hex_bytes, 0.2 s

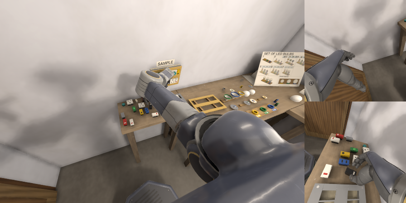R -12 534 527, 0 97 -24, -100 0 -1, 29, tips 15 25 124, 23 69 126, 6 69 126, -10 40 66, -22 39 59. L -467 271 29, 0 100 0, 57 0 -82, 96, tips 15 12 123, 21 -106 124, 4 -106 125, -13 -107 122, -28 -104 102. Base. Head -35 45. Camera 586, 0 70 71, 100 0 0

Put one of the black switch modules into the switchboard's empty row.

80380081E8048027F4B39800800800800800800800800800800800800800800800800800800800800800000800800800800800800800800800800800800800800800800800800800800
